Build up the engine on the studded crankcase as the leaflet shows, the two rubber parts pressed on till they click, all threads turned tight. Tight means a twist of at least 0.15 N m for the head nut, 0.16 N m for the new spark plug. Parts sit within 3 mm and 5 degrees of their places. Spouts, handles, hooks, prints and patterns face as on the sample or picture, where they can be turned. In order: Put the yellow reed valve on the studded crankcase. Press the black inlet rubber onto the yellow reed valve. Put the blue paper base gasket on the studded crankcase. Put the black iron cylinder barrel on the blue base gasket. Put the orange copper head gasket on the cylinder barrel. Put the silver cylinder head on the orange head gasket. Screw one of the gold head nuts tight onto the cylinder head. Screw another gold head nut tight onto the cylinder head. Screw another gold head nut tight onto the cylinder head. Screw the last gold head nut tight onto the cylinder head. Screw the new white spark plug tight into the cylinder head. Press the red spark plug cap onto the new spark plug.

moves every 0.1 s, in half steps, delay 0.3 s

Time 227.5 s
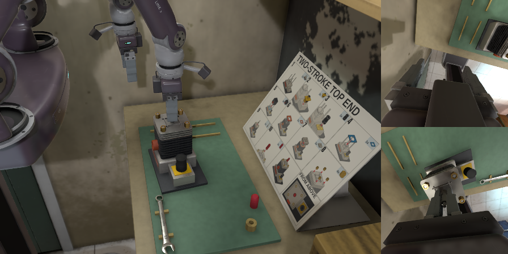C535 R490630440501600501508501400015e462517409 L454620487500600500528500404094e436496475

R498498496500614500500
R498498496500616500500
R498498496500616500500
R498498496500616500500
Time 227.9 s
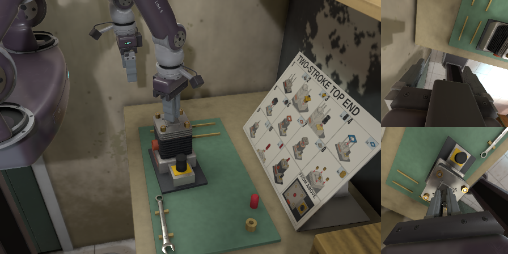C535 R490630440500600501440501420015e462517408 L454620487500600500528500404094e436496475

R498498496500616500500
R498498496499616498500
R498498496499616498500
R498498496500616500500
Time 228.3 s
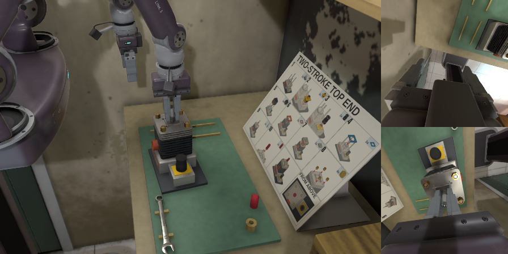C535 R490630440500600501400501492015e462517408 L454620487500600500528500404094e436496475

R498498496500616500500
R498498496500616500500
R498498496500616500500
R498498496500616500500
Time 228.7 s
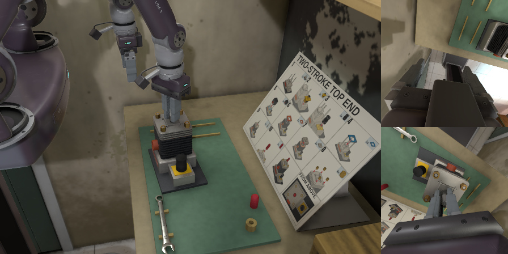C535 R490630440501600501429500570015e461517409 L454620487500600500528500404094e436496475

R498498496499616498500
R498498496499616498500
R498498496500614500500
R498498496500616500500
